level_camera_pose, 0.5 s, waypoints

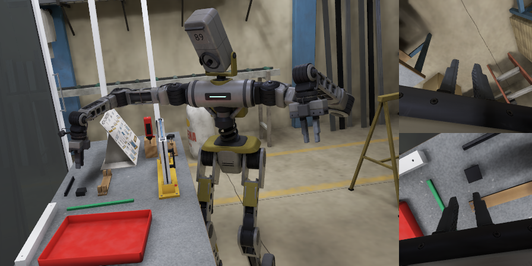R -577 542 1362, -14 99 -5, 1 5 100, 26. L 334 374 1015, 6 97 -24, 77 -20 -61, 24. Base. Camera 1436, -2 31 95, 100 8 0
R356635591486599495501505600026 L583593504506597476577480439024 B500500500

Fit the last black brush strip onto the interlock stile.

R346645592478597502557512581026
